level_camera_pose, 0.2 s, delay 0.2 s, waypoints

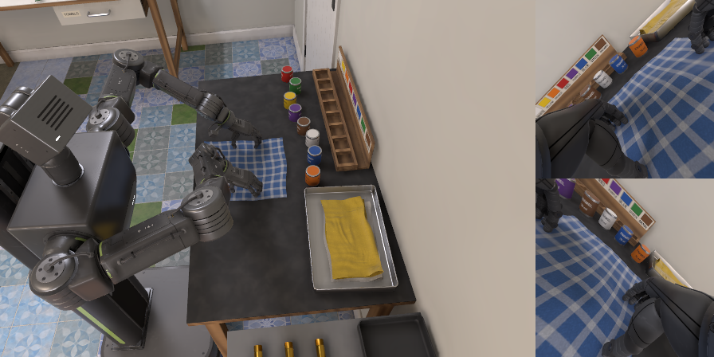R -124 986 730, 2 100 0, 100 -2 3, 67, tips 12 -1 104, 18 77 106, 3 80 105, -11 75 102, -23 73 92. L -128 986 922, 2 100 0, -100 2 -2, 65, tips 12 2 104, 18 -72 105, 3 -80 105, -10 -76 102, -23 -73 92. Base. Camera 998, -4 79 62, 100 5 0
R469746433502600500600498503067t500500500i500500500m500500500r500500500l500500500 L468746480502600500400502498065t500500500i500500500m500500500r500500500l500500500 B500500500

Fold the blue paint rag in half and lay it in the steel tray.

R469747432502600500600498503052t500503500i500497500m500501500r500495500l500497499 L468748480502600500400502498049t500497500i500505500m500504500r500504500l499503500
